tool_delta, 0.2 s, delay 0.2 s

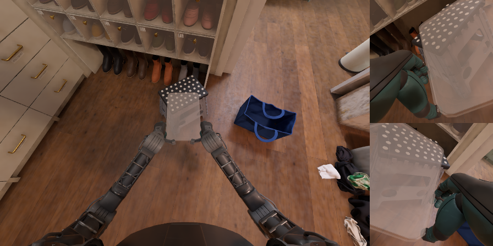R 103 721 222, -5 100 0, 10 0 100, 52, tips 12 13 124, 19 80 125, 4 79 125, -12 75 122. L -120 722 218, 6 100 0, 11 0 -99, 54, tips 12 -12 124, 20 -82 125, 4 -82 125, -12 -83 122. Base. Head 0 69. Camera 1150, 0 93 36, 100 0 0

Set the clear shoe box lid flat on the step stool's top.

R528592507499501496501t503499500i501502500m500504500r500507500 L497411505500500498499t503500500i501501500m500500500r500499500 B500500500
